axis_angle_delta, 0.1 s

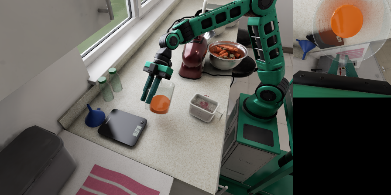R 817 343 1083, 12 74 -66, -93 31 17, 22. Camera 585 756 1603, 33 -60 -73, -91 -41 -7

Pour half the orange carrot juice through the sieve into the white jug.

position: -5.0 -0.1 0.8; rotation: 0.49 -0.23 0.84 6.6; gripper: 0.0
